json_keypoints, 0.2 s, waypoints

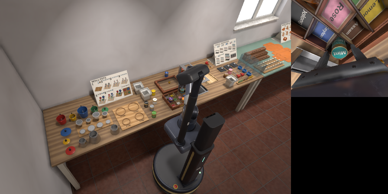R 557 -336 70, 17 -12 -98, 55 83 0, 73. Base. Camera -594 764 1510, 62 -33 -72, -46 -89 1
{"arm": {"points": [536.8, -321.7, 187.5, 531.6, -374.3, 70.2, 582.8, -297.2, 69.9]}, "base": [0.0, 0.0, 0.000]}

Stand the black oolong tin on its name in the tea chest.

{"arm": {"points": [537.0, -321.8, 202.6, 531.7, -374.2, 85.2, 582.8, -297.1, 85.0]}, "base": [0.0, -0.1, 0.000]}
